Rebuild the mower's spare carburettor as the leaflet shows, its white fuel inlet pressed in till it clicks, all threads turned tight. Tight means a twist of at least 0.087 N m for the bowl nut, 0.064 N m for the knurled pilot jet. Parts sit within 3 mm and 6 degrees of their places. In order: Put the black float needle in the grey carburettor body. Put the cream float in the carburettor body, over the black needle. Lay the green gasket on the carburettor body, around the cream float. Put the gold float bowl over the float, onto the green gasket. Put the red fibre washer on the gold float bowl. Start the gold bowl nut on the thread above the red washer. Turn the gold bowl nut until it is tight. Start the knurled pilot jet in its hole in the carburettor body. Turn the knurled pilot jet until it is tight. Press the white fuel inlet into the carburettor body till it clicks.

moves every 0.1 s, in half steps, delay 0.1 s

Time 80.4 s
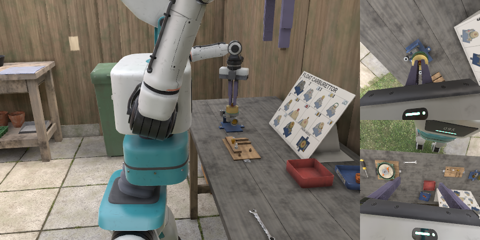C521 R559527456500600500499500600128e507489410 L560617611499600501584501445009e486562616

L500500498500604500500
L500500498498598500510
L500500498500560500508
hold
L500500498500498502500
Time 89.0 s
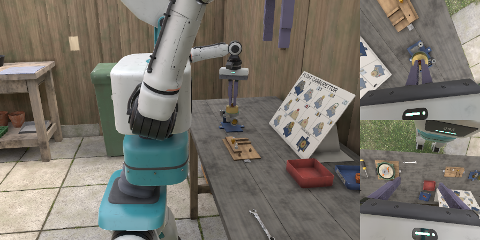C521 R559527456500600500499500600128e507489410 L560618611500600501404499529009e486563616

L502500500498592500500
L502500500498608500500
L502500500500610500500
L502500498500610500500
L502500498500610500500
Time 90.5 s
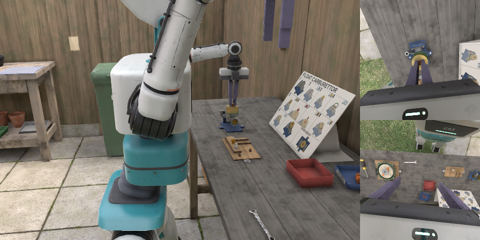C521 R559527456500600500499500600128e507489410 L560618611500600501598500483009e486563616

L502500498498610500500
L502500498500608500500
L500500498500608500500
L500500498500602500500
L502500498500564500500
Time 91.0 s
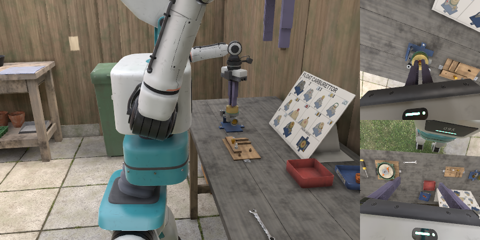C521 R559527456500600500499500600128e507489410 L560618611500600501538501407010e486563616

L502500498500522500500
hold
hold
L502500498498500500510
L502500498498500500508
L502500498500500500500
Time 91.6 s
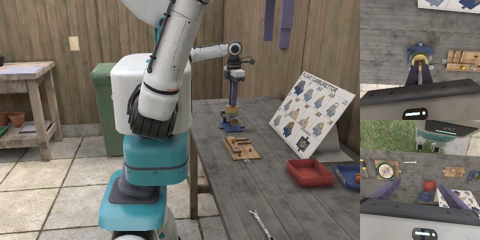C521 R559527456500600500499500600128e507489410 L560618611500600500528500404010e486563616

hold
hold
hold
L498490500500496500512
L498470498500492500500
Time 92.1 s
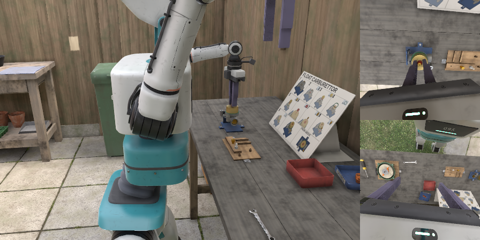C521 R559527456500600500499500600128e507489410 L560618611500600501529501404018e486563616

L496466478500472500500
L493478446500440500500
L491494428500418500500
L491510426500406500500
L491520430500400500500
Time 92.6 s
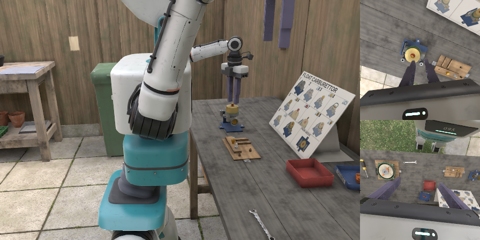C521 R559527456500600500499500600128e507489410 L558612599500600501571501430030e488565616

L491524434498398500500
L491524438498398500500
L491522438498400500500
L491522438500400500500
L491524440500398500500
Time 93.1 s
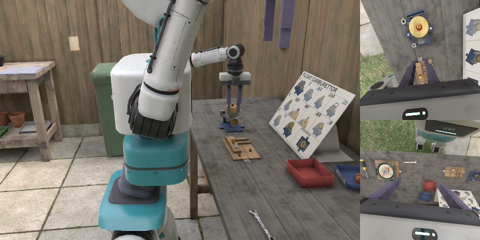C521 R559527456500600500499500600128e507489410 L556619581500600501598500518030e493571615

L491526436498398500500
L491528432498400500500e530530489
L491532430500406500500e536524487
L491536430500416500500e536524485
L493536446498438500500e524518488
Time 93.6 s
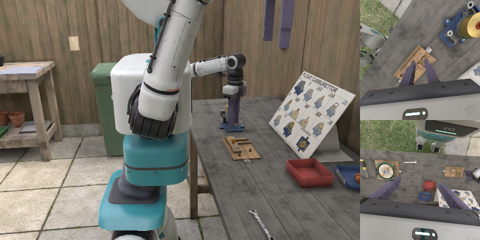C521 R559527456500600500499500600128e507489410 L553627562500600501544499590030e502580611

L496534474498468500500e508510494
L498526492e500504498
L500512498500498500500
hold
hold
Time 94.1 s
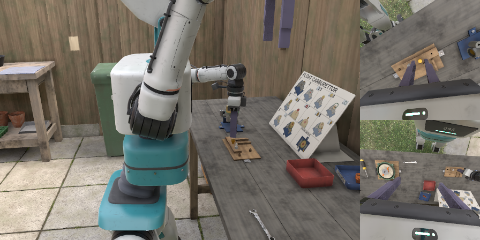C521 R559527456500600500499500600128e507489410 L553633556500600501523499597030e503581610

hold
L500512502
L500524502
L500528502
L500526500
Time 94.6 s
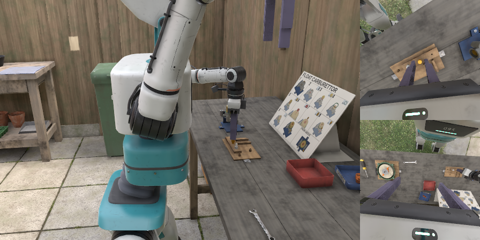C521 R559527456500600500499500600128e507489410 L553637557500600501524499597030e502582611

L500520500
L500512500500500500470
L500506500
hold
hold
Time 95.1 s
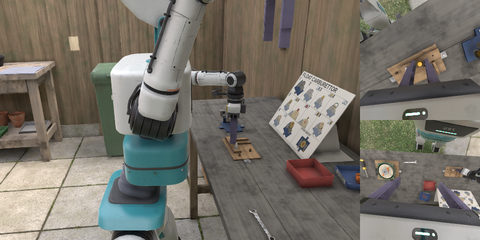C521 R559527456500600500499500600128e507489410 L553641557500600501524499597026e502583610

hold
hold
L500498500
L500486500
L500472502498496500500
L500458508500482500500
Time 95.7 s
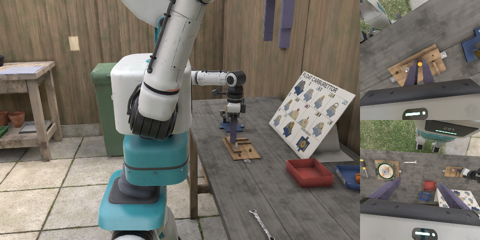C521 R559527456500600500499500600128e507489410 L553638556500600501523499597014e502582611

L500448516500462500500
L499446530500436500500
L501450548500414500500
L501460554500402502500
L501466554500400500500
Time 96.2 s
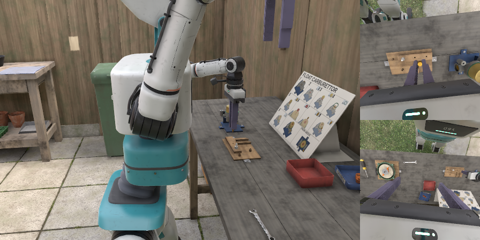C521 R559527456500600500499500600128e507489410 L553625565500600500467500594014e497574614

L501470552502400500500
L499474552500400500500
L501474552500400500500
L501474552502398500500
L501474552502398500500
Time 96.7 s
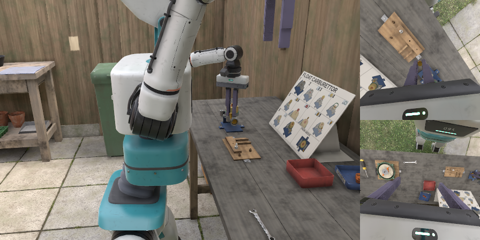C521 R559527456500600500499500600128e507489410 L553617580499600500403499526014e489565616

L501474556502400498500
L501480562502402498500
L501492564500408500500
L499514548500426500500
L500534528502448500500
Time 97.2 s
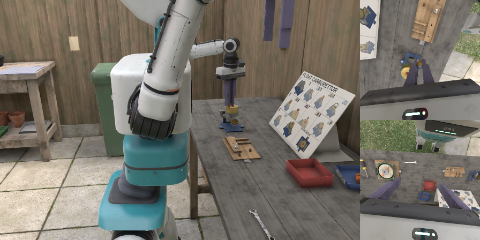C521 R559527456500600500499500600128e507489410 L553612596499600500421499438014e482558616

L500532514502474498500
L500522504
L500510498500500500500
hold
hold
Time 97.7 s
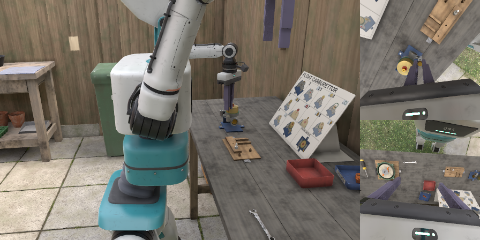C521 R559527456500600500499500600128e507489410 L553619598500600501433500426014e480556616

hold
L500504502
L500510502
L500514500
L500512500
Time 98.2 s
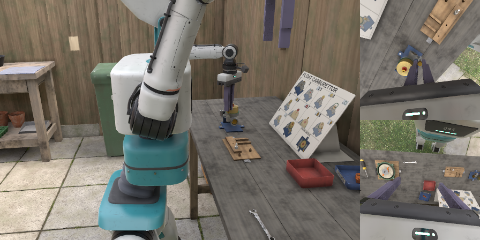C521 R559527456500600500499500600128e507489410 L553621598500600501433500426014e480556616

L500512500
L500512500
L500512500
L500510500
hold
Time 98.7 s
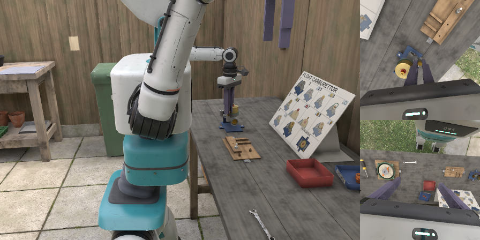C521 R559527456500600500499500600128e507489410 L553624598499600500433500426014e480556616

hold
L500502502500542500500
L500502502500586500500
L500502502500602500500
L500502502500602500500
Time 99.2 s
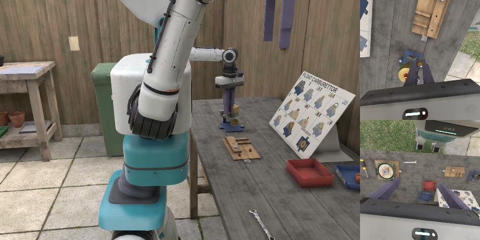C521 R559527456500600500499500600128e507489410 L553624598500600500405500469014e480556616

L500502502500602500500
L500502502500602500500
L500502502500602500500
L500502502500602500500
L500502502500602500500
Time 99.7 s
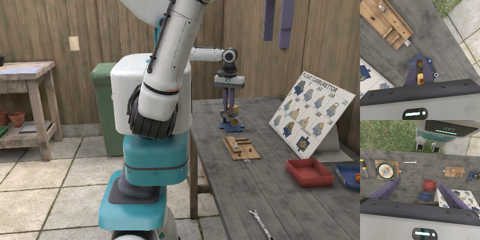C521 R559527456500600500499500600128e507489410 L553624598500600501421500562014e480556616

L500502502500602502500
L500502502500602502500
L500502502500602500500
L500502502500602500500
L500502502500602502500
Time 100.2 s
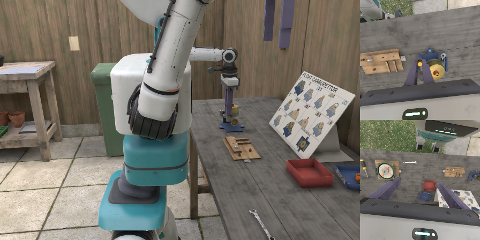C521 R559527456500600500499500600128e507489410 L553624598500600500508500600014e480556616

L500502500500602500500
L500502500500602500500
L500500500500602500500
L500500500500602500500
L500500500500602502500
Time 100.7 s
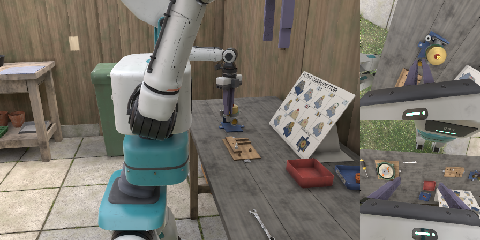C521 R559527456500600500499500600128e507489410 L553624598500600500587500549014e480555616

L500500500500600502500
L500500500500600500500
L500500500500602500500
L500500500500602502500
L500500500500602502500
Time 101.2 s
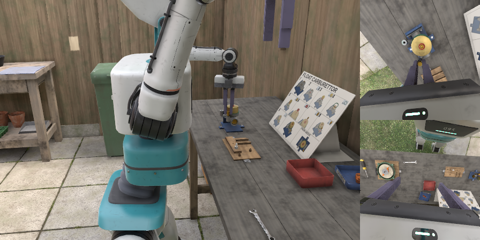C521 R559527456500600500499500600128e507489410 L553624598500600501590500456014e480556616

L500500500500602500500
L500500500500602500500
L500500500500602502500
L500500500500596500510
L500500500500558500507
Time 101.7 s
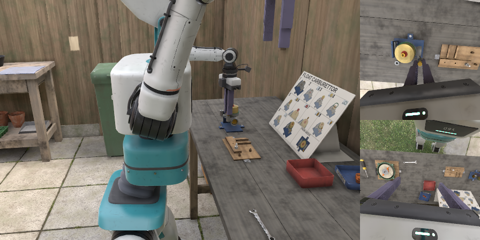C521 R559527456500600500499500600128e507489410 L553624598500600501515501401014e480555616

hold
L500500500500498500500
L500500502500486500500
L500500500500450500500e504510502
L500500500500414500500
